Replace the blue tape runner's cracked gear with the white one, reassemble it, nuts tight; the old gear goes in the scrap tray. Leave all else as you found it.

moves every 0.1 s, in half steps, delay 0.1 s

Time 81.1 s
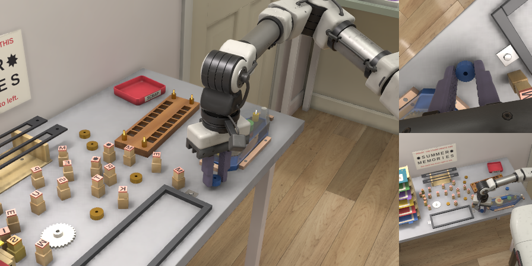C532 R514650441500600500416500446023e564587516

hold
R500502500
R499504502
R500508500
R500508500
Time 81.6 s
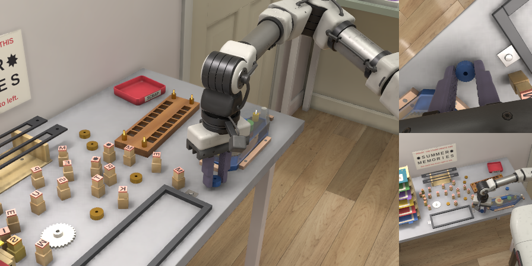C532 R514651441500600500416500446023e564587516

R500508500
R500508500
R500508500
R500500500
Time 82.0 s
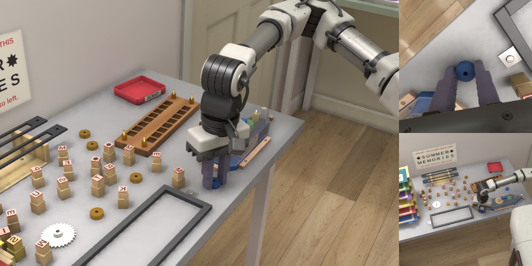C532 R514652441500600500416500446023e564587516

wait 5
R500500500500500500510
R500500500500500500508
hold
hold
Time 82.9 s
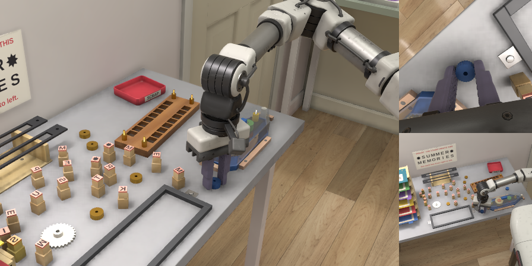C532 R514652441500600500416500446023e564587516

hold
hold
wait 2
R500484500
R500468500
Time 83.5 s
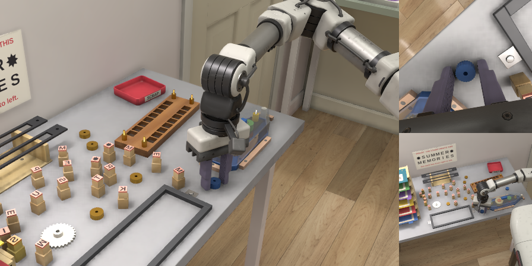C532 R514651441500600500416500446031e564587516

R500452500
R501442503500504500494
R506430513499524502500
R512428530500546500500
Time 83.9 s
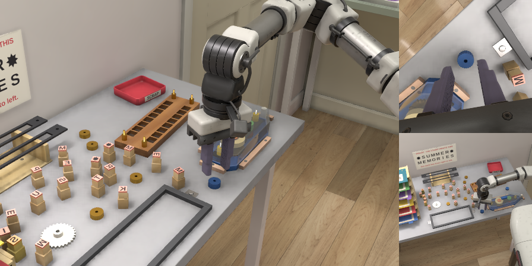C532 R514639442500600500413500452025e567581516

R524440561500562500500e557492531
R532460588498572499500e579510546
R538482607498576499500
R540494612501576498500
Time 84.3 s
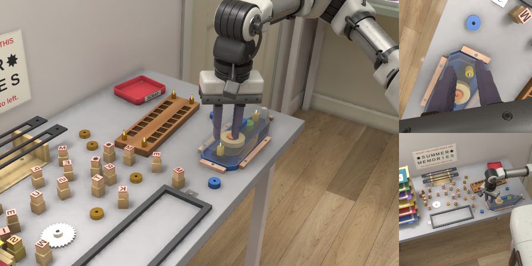C532 R521630461500600499400500504025e583580524

R539506610501574498500
R536514602500570500500
R527522575500556500500
R516524543501538498500
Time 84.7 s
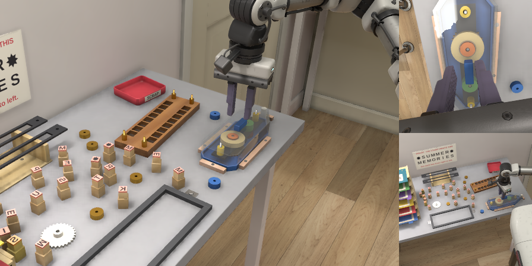C532 R527632478499600499410500545025e603580529

R506516517501518498500
hold
hold
hold
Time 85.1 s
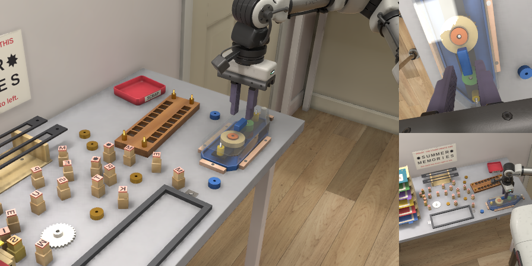C532 R528634480500600500414500552025e604580529

R500518500502498501500
R499532497502496501500
R499536497
R500526500
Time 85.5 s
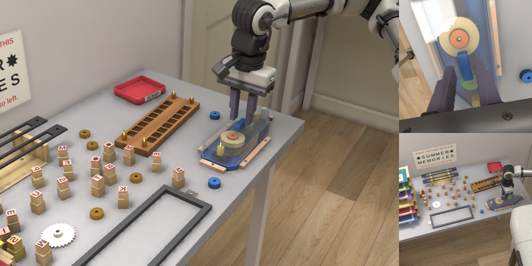C532 R528640480500600500413500550025e604582529

R500514500
R500504500
hold
R500500500500500500484
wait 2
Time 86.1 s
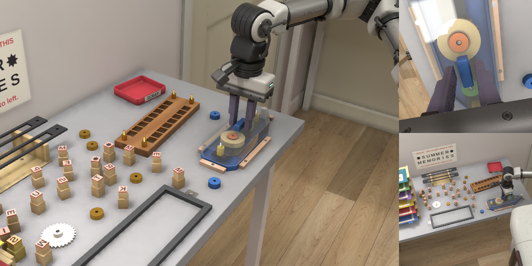C532 R528641480500600500413500550025e604582530

hold
hold
hold
hold
R500500500500500500495
R500500500500500500504
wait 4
R500482500
R500462500
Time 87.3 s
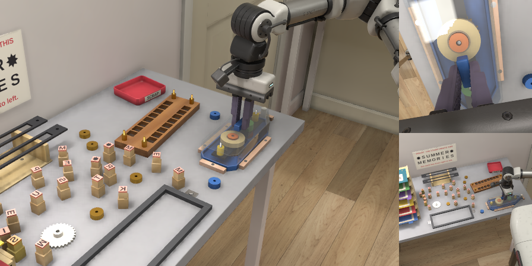C532 R528640480500600500413500550013e604582530

R500444500
R499438502498498499500
R495446518498482499500
R489460539500460500500
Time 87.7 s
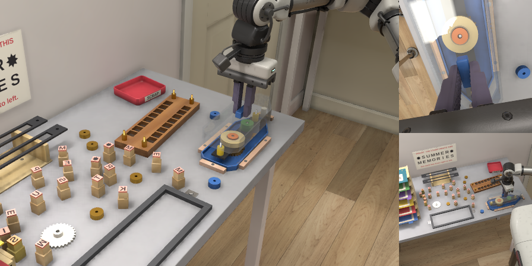C532 R528630480500600500413500549013e605578528

R481476566500438500500
R475486587500426500500
R472494601502418501500e505532510
R473498603502416501500e509508504
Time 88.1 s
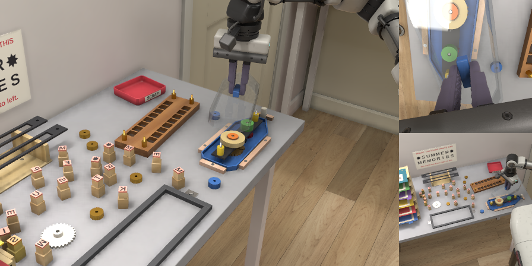C532 R524625494500600499400500507013e605585531

R473500603502414501500e501508503
R471502602502414501500e498496499
R471508602502416501500e494502500
R472514599502418501500e484516502
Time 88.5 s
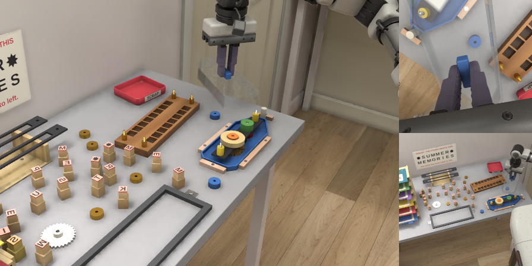C532 R517626518500600499418500443013e605585531

R479530577502426501500e484532507
R484546552502440501500
R490556526502464501500
R496560509
